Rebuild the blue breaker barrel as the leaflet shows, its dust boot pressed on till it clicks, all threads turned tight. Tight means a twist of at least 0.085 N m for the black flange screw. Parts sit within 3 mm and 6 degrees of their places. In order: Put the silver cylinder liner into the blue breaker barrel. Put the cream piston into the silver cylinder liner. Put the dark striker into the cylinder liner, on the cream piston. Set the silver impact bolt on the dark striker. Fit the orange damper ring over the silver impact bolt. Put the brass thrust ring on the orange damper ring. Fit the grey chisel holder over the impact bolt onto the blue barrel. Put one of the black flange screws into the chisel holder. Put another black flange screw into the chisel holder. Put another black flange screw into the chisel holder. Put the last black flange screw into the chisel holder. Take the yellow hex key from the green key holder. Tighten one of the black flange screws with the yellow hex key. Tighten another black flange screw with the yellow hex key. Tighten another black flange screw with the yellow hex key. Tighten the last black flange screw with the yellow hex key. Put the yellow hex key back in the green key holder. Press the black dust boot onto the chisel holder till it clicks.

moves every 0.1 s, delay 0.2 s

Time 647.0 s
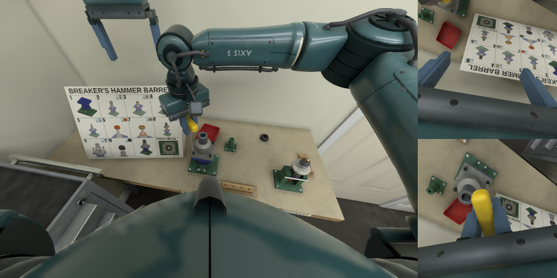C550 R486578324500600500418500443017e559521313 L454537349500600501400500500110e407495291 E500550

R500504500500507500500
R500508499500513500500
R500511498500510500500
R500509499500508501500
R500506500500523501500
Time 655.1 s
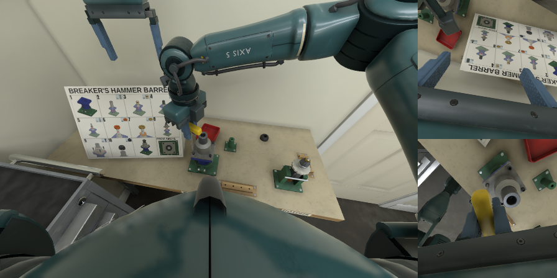C550 R485582324499600500580501560017e558512310 L454536349500600501400500500110e407494291 E500550

R501502500500557499500
R502502500500557500500
R502502500500556500500
R502502500500556499500
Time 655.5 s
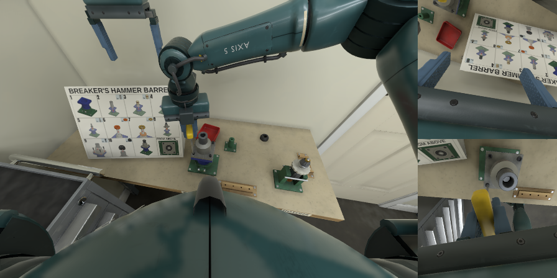C550 R485582324500600500600500492017e556506308 L454537349500600501400500500110e407495291 E500550

R501502500500556499500e490484492
R502502500500557499500
R502501500500553499500
R501497500500534499500
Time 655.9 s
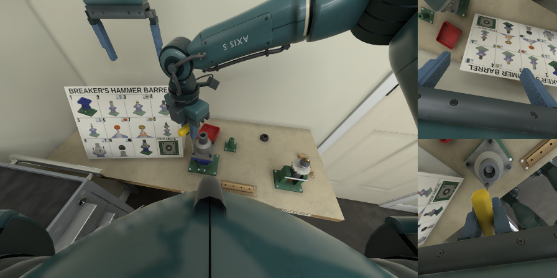C550 R486582324499600500563500423017e553500305 L454537349500600501400500500110e407495291 E500550

R501494500501510498500
R501493500501480498500
R500497500500457499500
R500500501499446500500
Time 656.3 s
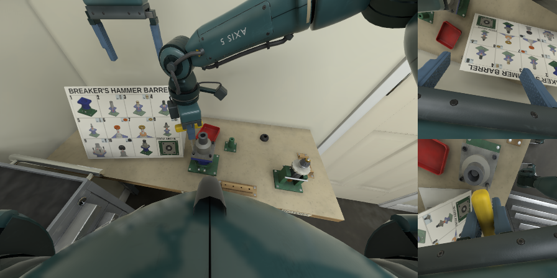C550 R486580323501600500539500408017e552498303 L454537349500600501400500500110e407495291 E500550

R499500501499444500500
R499499500500444500500
R499500500500444500500
R499500500500443500500
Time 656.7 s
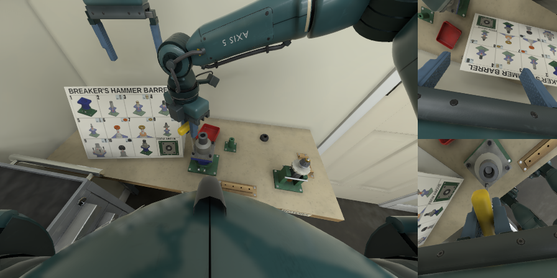C550 R486580324501600500593500463017e555504307 L454537349500600501400500500110e407495291 E500550

R499500500499444500500
R500500499500444499500
R500500499500444499500
R499500499500443500500
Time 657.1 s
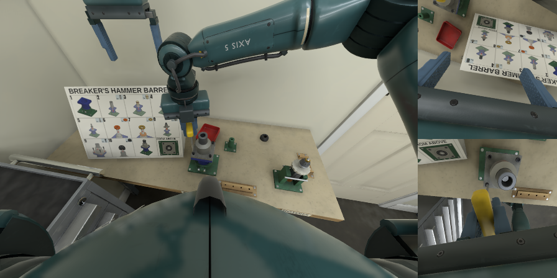C550 R486580324500600500590500543017e557510309 L454537349500600501400500500110e407495291 E500550

R499500500499443500500
R500500500499444500500
R500500500500444499500e502507502
R500500499500443500500
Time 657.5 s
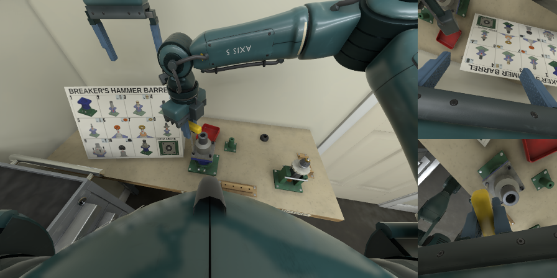C550 R485580323500600500531500595017e558515311 L454537349500600501400500500110e407495291 E500550

R500500499500443500500
R500500500500444500500
R500500500500444499500
R500500499500444499500
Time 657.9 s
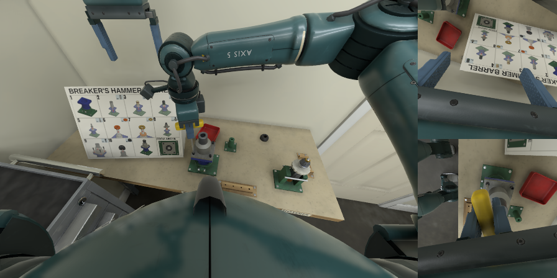C550 R486580323499600500452499588017e559518312 L454537349500600501400500500110e407495291 E500550

R500500499500443499500
R500500500499443500500
R500500500499444500500
R500500500500444500500
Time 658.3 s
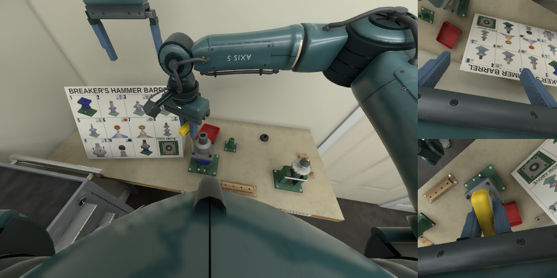C550 R486580323500600499403500524017e560522313 L454537349500600501400500500110e407495291 E500550

R501500500500444499500e501502500
R501500500500444499500
R500500500500447499500
R500500500500466500500
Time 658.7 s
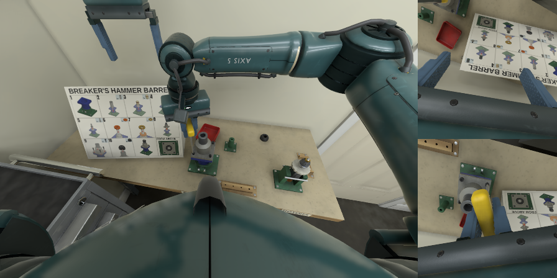C550 R486580323500600499415500447017e560524313 L454537349500600501400500500110e407495291 E500550

R500500500500487500500
R500500500
hold
R500501500500500500500
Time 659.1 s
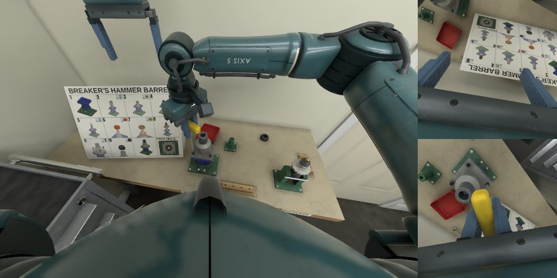C550 R486580323500600499435500424017e560525313 L454536349500600501400500500110e407494291 E500550

R500504500
R499507500500503500500
R499506500500522501500
R500503499500543501500
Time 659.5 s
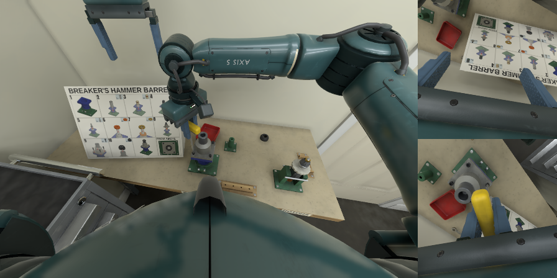C550 R486581323500600499434500425017e559526313 L454536349500600501400500500110e407494291 E500550

R500502500500554501500
R499502500500557500500
R499502500500557500500e498493499
R500502500500557501500
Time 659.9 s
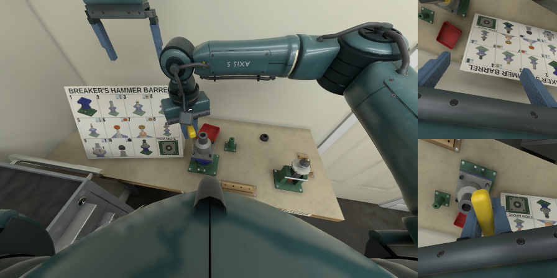C550 R486582323500600500400500494017e559525313 L454536349500600501400500500110e407495291 E500550

R500502500500557501500
R500502500500557500500
R499502500500557500500e498490498
R500502500500557500500
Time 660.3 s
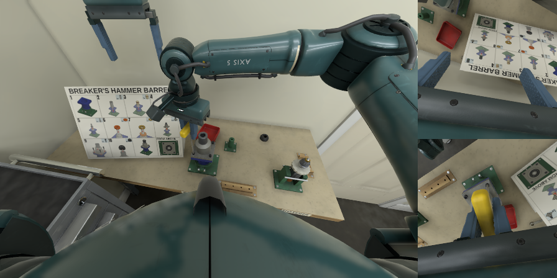C550 R485582323500600500427500569017e559522313 L454537349500600501400500500110e407495291 E500550

R500502500500557501500
R500502501500557501500
R500502501500557500500
R500502501500557500500
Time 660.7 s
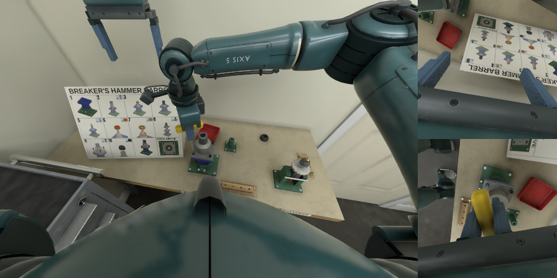C550 R485582324499600500500500600017e559518312 L454537349500600501400500500110e407495291 E500550

R501502500500557500500e498487496
R501502500500557500500
R501502500500557500500
R501502500500557500500
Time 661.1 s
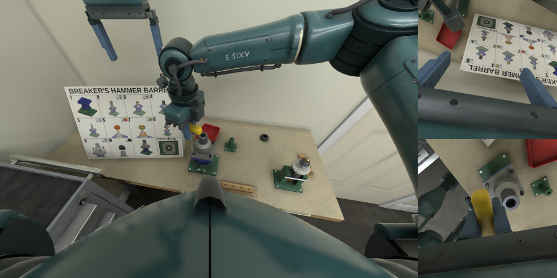C550 R485582324500600500566500575017e558514311 L454537349500600501400500500110e407495291 E500550

R501502500500557500500
R501502500500557500500
R501502500500557500500
R501502500500557500500
